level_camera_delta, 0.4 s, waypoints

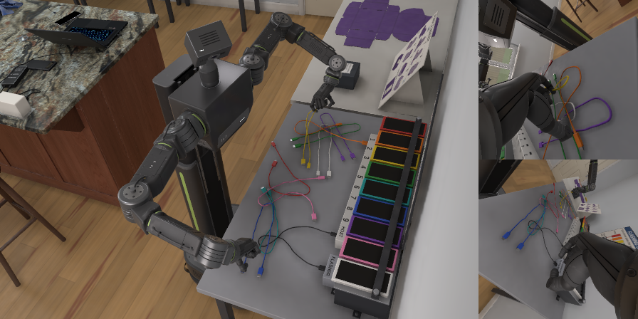R -101 1173 734, 32 94 -14, 39 0 92, 15, tips 14 20 90, 14 59 92, 5 36 63, -8 34 55, -18 33 50. L 213 1302 1536, 15 94 -31, 91 -1 42, 33, tips 13 -8 93, 13 -71 94, 5 -36 63, -8 -34 55, -18 -33 49. Base. Camera 1370, -8 71 70, 99 11 0

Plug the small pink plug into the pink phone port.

R500500500500500500499t500500500i500500500m500500499r500500500l501500500 L498477496500500501501t500501500i500500500m500500500r500499500l500500500
